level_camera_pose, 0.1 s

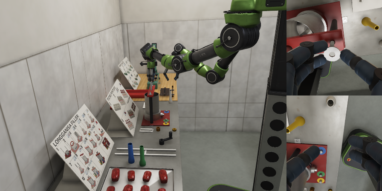R 195 537 1755, 2 100 -3, 100 -2 6, 41, tips 0 -30 145, 12 28 146, -12 28 146. L 40 498 1629, 1 100 -2, 37 2 93, 18, tips 0 17 145, 12 -18 146, -12 -18 147. Base. Camera 1567, -2 36 93, 100 5 0
R549634689502600497600498506041t500500500i500500500m500500500 L510624657501600498537502593018t500500500i500500500m500500500 B500500500

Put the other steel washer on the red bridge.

Rm500501500 L510624657501600498536502593016t500499500i500501500m500502499
